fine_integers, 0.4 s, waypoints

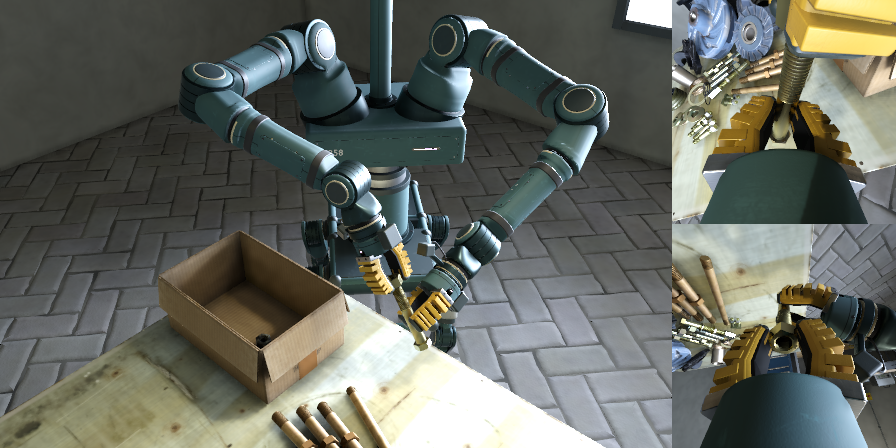R 633 -32 196, 31 39 -87, -71 70 6, 28. L 659 5 121, 59 -69 -41, -79 -40 -47, 16. Camera 1517 -141 933, -82 1 -57, 3 100 -3
63318,-3232,19588,-10148,24631,3525,2804,65855,528,12060,19106,-16075,15991,1638

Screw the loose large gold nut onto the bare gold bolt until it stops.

63324,-3163,19549,1673,27756,6105,2361,65828,570,12159,19097,-16062,16009,712
